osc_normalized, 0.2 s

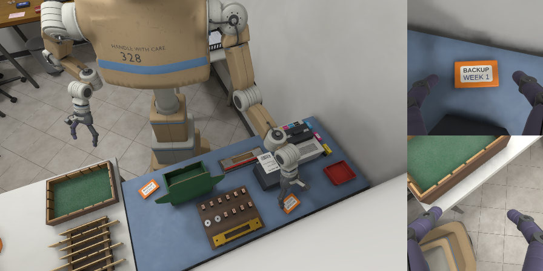R 211 -362 118, 49 -21 -84, -39 -92 0, 92, tips 0 -55 146, 0 54 147. L 491 541 66, 42 28 -86, 55 -83 0, 104, tips 0 61 146, 0 -60 147. Base. Camera 709 163 941, -52 2 -85, 4 100 0

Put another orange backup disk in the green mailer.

[0.000, 0.000, 0.000, 0.000, 0.000, 0.000, -0.45, 0.000, 0.000, 0.000, 0.000, 0.000, 0.000, 0.007, 0.007, -0.065, 0.000, 0.000, 0.000, -0.44, 0.000, -0.047, 0.006, 0.000, 0.064, 0.007, 0.000, 0.000, 0.000]
